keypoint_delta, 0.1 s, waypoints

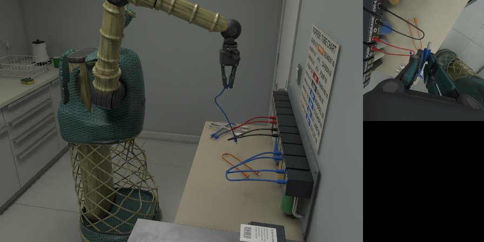R 208 445 1389, 1 100 -1, -100 1 1, 13. Base. Camera 1688, 0 41 91, 100 0 0

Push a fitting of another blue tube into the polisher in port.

R494508430485500506513499492 B500500500
